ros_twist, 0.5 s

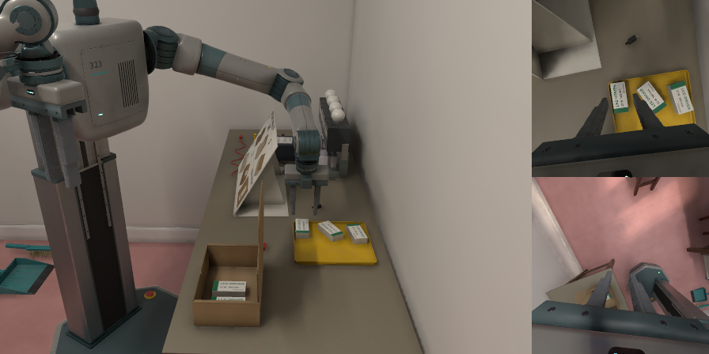R 465 -422 478, 0 0 -100, -100 0 0, 40. L 560 314 85, -10 18 -98, 87 49 0, 58. Base. Camera 1137 -848 817, -48 77 -43, 85 53 0

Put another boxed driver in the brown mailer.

right_twist: {linear: {x: 0.000, y: 0.000, z: 0.000}, angular: {x: 0.00, y: 0.00, z: 0.00}}
right_gripper: {position: 0.040}
left_twist: {linear: {x: 0.000, y: -0.002, z: -0.065}, angular: {x: 0.00, y: 0.00, z: 0.00}}
left_gripper: {position: 0.058}
cmd_vel: {linear: {x: 0.000, y: 0.000}, angular: {z: 0.000}}
